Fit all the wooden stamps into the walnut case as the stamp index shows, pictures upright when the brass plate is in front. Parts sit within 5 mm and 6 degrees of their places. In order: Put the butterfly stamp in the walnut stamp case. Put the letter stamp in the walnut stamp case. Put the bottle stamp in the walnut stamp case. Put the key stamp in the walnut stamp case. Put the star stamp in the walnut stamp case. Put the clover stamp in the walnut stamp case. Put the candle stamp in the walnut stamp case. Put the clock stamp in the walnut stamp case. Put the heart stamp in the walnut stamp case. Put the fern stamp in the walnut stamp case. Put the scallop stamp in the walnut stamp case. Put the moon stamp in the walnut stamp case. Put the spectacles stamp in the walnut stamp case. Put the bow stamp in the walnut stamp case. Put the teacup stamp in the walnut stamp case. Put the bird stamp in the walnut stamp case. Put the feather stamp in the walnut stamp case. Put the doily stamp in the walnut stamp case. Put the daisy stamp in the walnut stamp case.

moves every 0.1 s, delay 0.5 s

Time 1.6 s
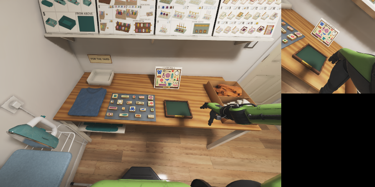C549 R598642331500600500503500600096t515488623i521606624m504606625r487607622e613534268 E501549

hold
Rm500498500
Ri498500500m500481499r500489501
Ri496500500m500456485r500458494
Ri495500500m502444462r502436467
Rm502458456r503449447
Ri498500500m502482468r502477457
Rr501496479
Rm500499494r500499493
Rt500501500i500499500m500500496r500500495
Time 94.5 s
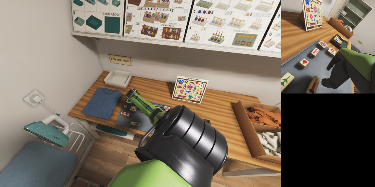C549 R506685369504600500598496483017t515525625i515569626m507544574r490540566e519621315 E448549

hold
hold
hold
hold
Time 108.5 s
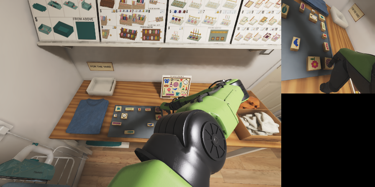C549 R545685362519598504423512562036t515512624i515582625m507544574r490540566e581572318 E448549

B500500572
B500500567
B500500560
B500500552
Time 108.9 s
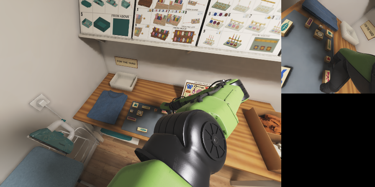C549 R545684362519598504423513562036t515512624i515582625m507544574r490540566e584572315 E448549

B500500544
B500500535
R501500500 B500500526
B500500516
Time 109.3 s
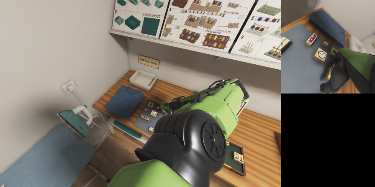C549 R545684362520598504423513562036t515512624i515582625m507544574r490540566e583572316 E448549

R501500499
R501500499
hold
hold
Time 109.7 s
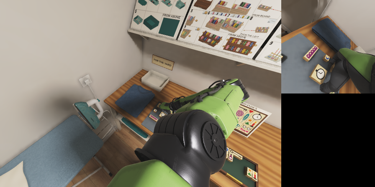C549 R545684362520598504423513562036t515512624i515582625m507544574r490540566e581572318 E448549

hold
hold
R503507499502500502500t500498500i500502500
R505515499504501503500
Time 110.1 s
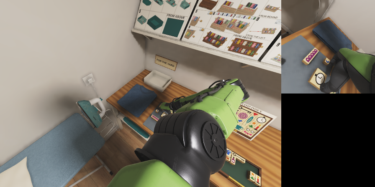C549 R545685362520598504423513562036t515512624i515582625m507544574r490540566e581572318 E448549

R504519498506501504500t500499500
R502520499506500504500
R501518499505500503500
R499514499504500501500
R499508500
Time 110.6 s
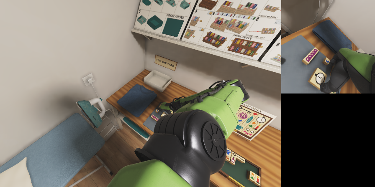C549 R547688361517598507423509563038t515511624i515583625m507544574r490540566e583577313 E448549

R500503500
hold
hold
Rt500504500i500496500
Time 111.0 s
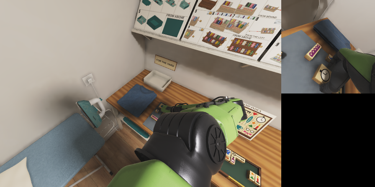C549 R547695361513598514423501564038t515510624i515583625m507544574r490540566e583589304 E448549

Rt500505500i500495500
Ri500495500
Rt500504500i500495500
Ri500495500
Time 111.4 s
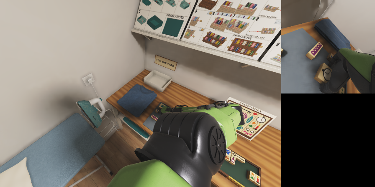C549 R547696361513598515423501564037t515511624i515583625m507544574r490540566e582590303 E448549

Rt500501500i500498500
R500498500m500500499r500500499
R500491501498500500500m500500498r500500498
R499482501495500499500t501503500i501497500
R499475502493501496500
R497473504493504493500r500500499
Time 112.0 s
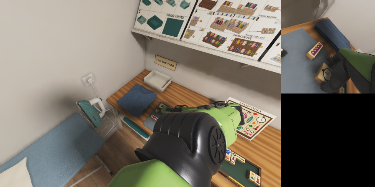C549 R547696361513598515423501564031t515514625i515578626m507544574r490540566e582590303 E448549

R494478507497512492500t500502500
R493483509503519492500
R494489512508524495500
R495495514511527499500
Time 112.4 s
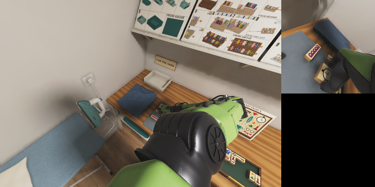C549 R547688362517598507424509564031t515514625i515577626m507544572r490540564e583580311 E448549

R495499515511529502500
R494500516510529502500
R492501517509529502500
R491500518508529502500
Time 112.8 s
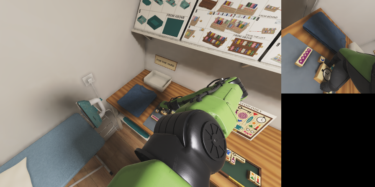C549 R545682366527596505443512581031t515514625i515577626m507544572r490540563e581572319 E448549

R492499518507530502500
R493499518505530502500
R494499518504530502500
R494498519504530502500
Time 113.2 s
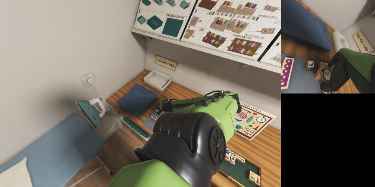C549 R542682373527596507489496599031t515514625i515577626m507544572r490540563e579588310 E448549

R494497519503530502500
R494497519501530502500
R495498519500529502500
R495498518499528502500
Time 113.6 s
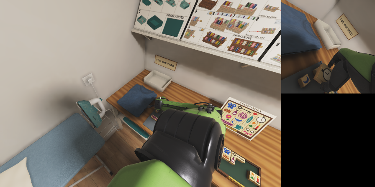C549 R539682380527596503529489595031t515514625i515577626m507544572r490540563e567604308 E448549

R495498516498526502500
R496498514497522502500
R497499511497517502500
R498499508498512502500
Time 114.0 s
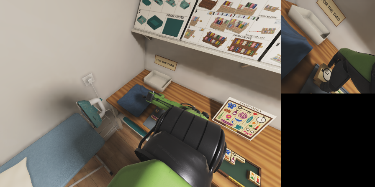C549 R536682388523597494568489573031t515514625i515577626m507544572r490540563e549613315 E448549

R499499504499507501500
hold
hold
hold
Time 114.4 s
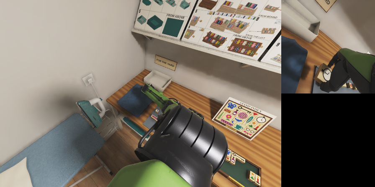C549 R534682394515597483589494546031t515514625i515577626m507544572r490540563e532611325 E448549

B500500498
B499500492
B499500483
B498500473
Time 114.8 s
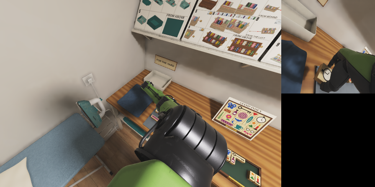C549 R534682395513597481591496540031t515514625i515577626m507544572r490540563e528610327 E448549

R502500500 B497500464
B497500455
B497500448
B496500441
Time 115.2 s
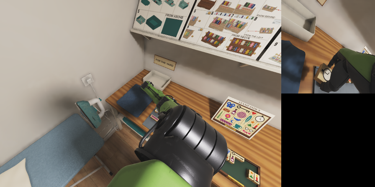C549 R534682395513597481591495540031t515514625i515577626m507544572r490540563e529610327 E448549

R500499500 B495500435
R501499499 B495500430
B495500426
B494500422
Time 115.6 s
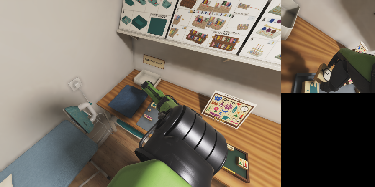C549 R534682395513597481591495540031t515514625i515577626m507544572r490540563e529610327 E448549

R500500500 B494500419
B494500418
B494500418
B494500418
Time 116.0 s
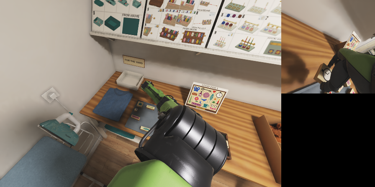C549 R534682395513597481591495540031t515514625i515577626m507544572r490540563e529610327 E448549

B494500420
B495500423
B495500427
B495500431
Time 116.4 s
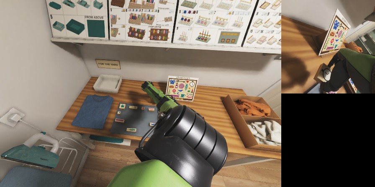C549 R534682395513597481591495540031t515514625i515577626m507544572r490540563e525610328 E448549

R499499499 B495500437
B496500445
B496500453
B497500460
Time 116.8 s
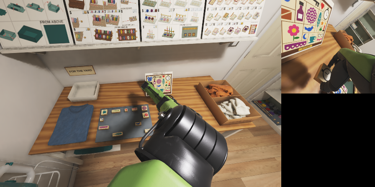C549 R534682395513597481591495540031t515514625i515577626m507544572r490540563e526610328 E448549

B498500468
R499499500 B498500478
B499500487
R498499499
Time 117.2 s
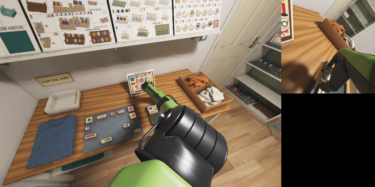C549 R534682395513597481591495540031t515514625i515577626m507544572r490540563e528610327 E448549

hold
R499500500
hold
hold
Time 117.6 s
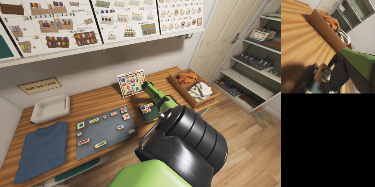C549 R534681395513597481591495540031t515514625i515577626m507544572r490540563e528610327 E448549

R503506499501500500500
R505512499502501501500
R504514499502501502500
R502513500501500502500
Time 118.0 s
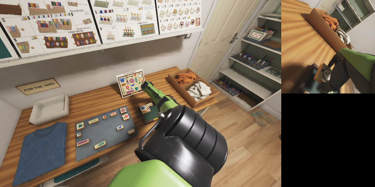C549 R534682395513597481591496541031t515514625i515577626m507544572r490540563e529610327 E448549

R500511499500500502500
R499510499500500502500
R500509499
R501508500501500501500
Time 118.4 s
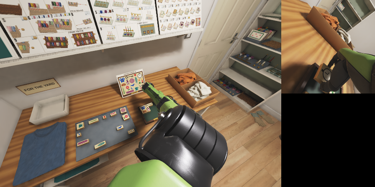C549 R535686394512598483592496540031t515514625i515577626m507544572r490540563e528610327 E448549

R501506500501500501500
R501505500500500501500
hold
hold
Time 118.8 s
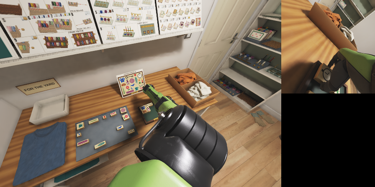C549 R535691394509598483592499540031t515514625i515577626m507544572r490540563e526611327 E448549

R500500500
hold
hold
Ri500499500
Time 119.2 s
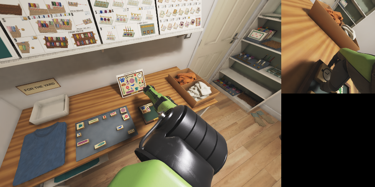C549 R536693394507598483592500540031t515514625i515577626m507544572r490540563e525610328 E448549

Rt500501500
Rt500499500i500501500
Rt500497500i500502500
Rt500496500i500503500
Rt500497500i500503500
Rt500499500i500503500m500500501r500500501
Rt500501500m500500502r500500502
R500498500
R499491500500500498500
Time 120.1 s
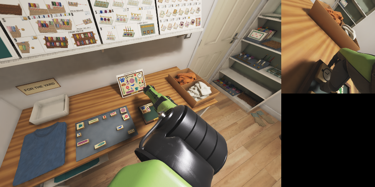C549 R536693394507598483592500540036t515511625i515580626m507544572r490540563e525610328 E448549

R497483498500501497500r500500501
R489481492502506497500
R479484484505513498500
R468491475508519500500
R461497470509523501500
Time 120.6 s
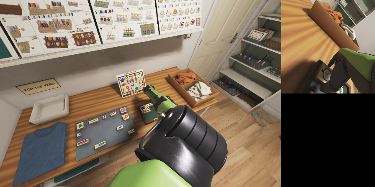C549 R536690394509598483592498540036t515511625i515582626m507544574r490540565e526610327 E448549

R462499471508523502500
R465500474507521501500
R471500479506517501500
R477500484504513501500
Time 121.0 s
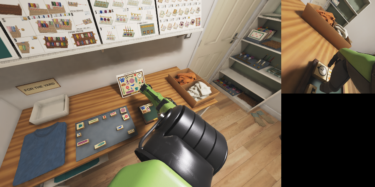C549 R527685388508599489597494523036t515512625i515582626m507544574r490540566e527614323 E448549

R487500491502508500500
hold
hold
hold
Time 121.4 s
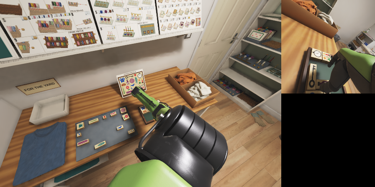C549 R512684377505600499600495492036t515512625i515582626m507544574r490540566e522618319 E448549

hold
hold
B501500507
B503500519
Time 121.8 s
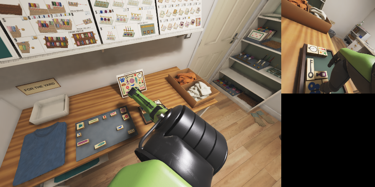C549 R509684375505600500599496485036t515512625i515582626m507544574r490540566e519619318 E448549

R498500500 B505500534
R497500500500500500500 B506500547
B507500558
B509501566
B510501571
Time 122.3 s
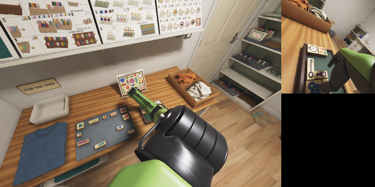C549 R509684375504600500599496485036t515512625i515582626m507544574r490540566e518619319 E448549

B510501574
R499500500 B510501574
B510501572
B509501567
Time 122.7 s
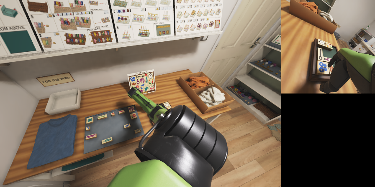C549 R509685375504600500599496485036t515512625i515582626m507544574r490540566e519619318 E448549

B508501559
B506500548
R501500500 B505500535
B503500523
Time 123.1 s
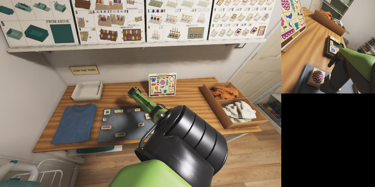C549 R509685375504600500599496485036t515512625i515582626m507544574r490540566e519619318 E448549

R501500500
R501500500
hold
hold
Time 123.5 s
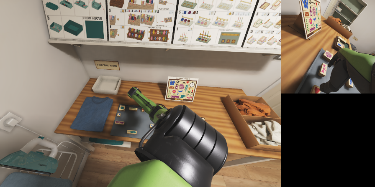C549 R509685375504600500599496485036t515512625i515582626m507544574r490540566e518619318 E448549

hold
hold
R500504500t500507500i500492500
R500507500500500501500t500511500i500489500
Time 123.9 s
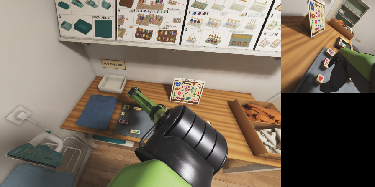C549 R509685375504600500599496485036t515512625i515582626m507544574r490540566e519619318 E448549

R500508499t500511500i500490500
R500508499500500501500t500503499i500497499r500500499
R500509500500499501500t500501500i500498500r500500501
R500509500t500501499i500496499r500500499
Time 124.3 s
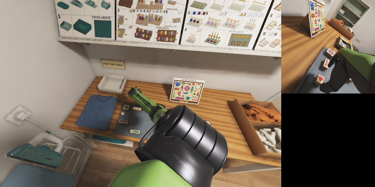C549 R509685375504600500599496485035t515513625i515581626m507544574r490540566e519619318 E448549

R499508500500500501500m500500499
R500508500500500501500i500498500m499500500r500500499
R500509500500500501500t500501500m500500499
R500509500m500500501r500500501
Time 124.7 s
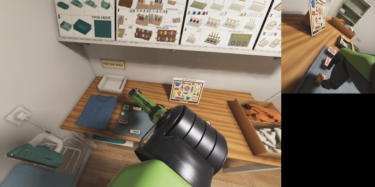C549 R509689375503600500599497485021t515521624i515572625m507544574r490540566e518619318 E448549

R500508500500500501500i500501500m500500501
R500508500500500501500
hold
hold
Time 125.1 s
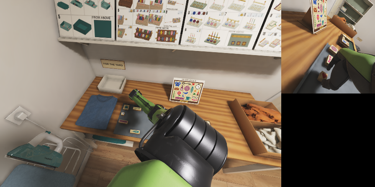C549 R509693375501600500599499485018t515523624i515569625m506544573r490540565e516619318 E448549

hold
hold
Rt500504500i500495500
hold
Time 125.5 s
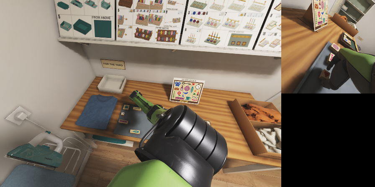C549 R509696375500600500599500485018t515524624i515570625m506544574r490540566e515619319 E448549

hold
Rt500503500i500495500
Rt500503500i500495500
Rt499500500i500499499
Rt500501500i500499499m500500499r500500499
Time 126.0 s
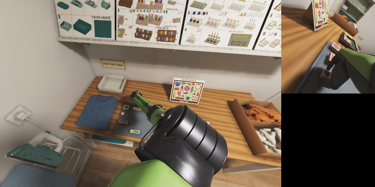C549 R509696375500600500599500485014t515526624i516567625m506544574r490540566e515619319 E448549

Rm500500498r500500498
R500496500t500503500i500498500
R500487500500500498500m500500498
R501477500501499497500r500500499
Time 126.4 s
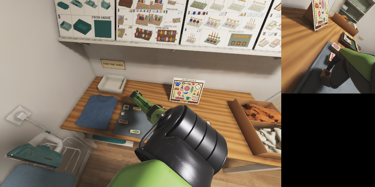C549 R509696375500600500599500485012t515527624i515564625m506544574r490540566e515619319 E448549

R503470500502498497500i500497499
R514472499505494497500
R531481499509486497500
R544490499510479497500
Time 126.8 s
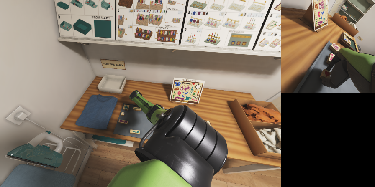C549 R509692375501600500599499485012t515527625i515565626m506544572r490540564e516619318 E448549

R548496500509474497500
R546499501507471496500
R543500501504470495500
R540500501501470495500
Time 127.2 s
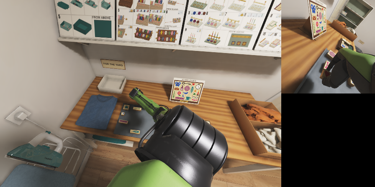C549 R516683375505600508600495496012t515527625i515564625m506544572r490540563e531620314 E448549

R538500501499470494500
R537500501498470494500
R536500501496471495500
R534500501494471496500
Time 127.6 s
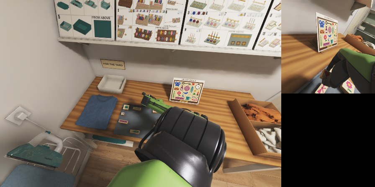C549 R535681376505598521592488536012t515527625i515564625m506544572r490540563e558613307 E448549

R533500502492471496500
R532500503490472497500
R531500503488473498500
R528500502488476499500
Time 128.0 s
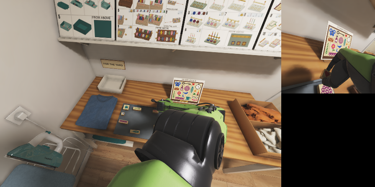C549 R552681377504598519566483573012t515527625i515564625m506544572r490540563e576595307 E448549

R523499502489480499500
R518499501491484500500
R515499501493487501500
R510499500496491501500
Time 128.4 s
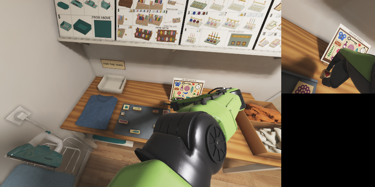C549 R568682377503600504524496597012t515527625i515564625m506544572r490540563e582575316 E448549

R504500500
R501500500
R500500500500500500500
hold
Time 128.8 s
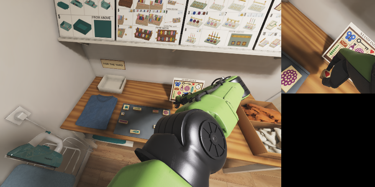C549 R575681377503600492501508600012t515527625i515564625m506544572r490540563e581569319 E448549

hold
B496500496
B483500483
B468501466
R505499496 B456502453
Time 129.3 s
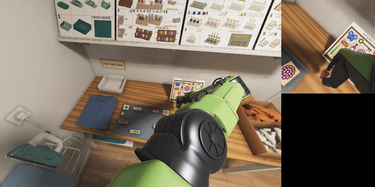C549 R576681377503600492499508600012t515527625i515564625m506544572r490540563e581569319 E448549

R507499495 B453502450
B458502456
B470501469
B487500487
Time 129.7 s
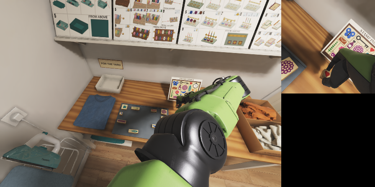C549 R577681377504600491499509600012t515527625i515564625m506544572r490540563e583569317 E448549

R492500504
hold
R499500501
R503499498
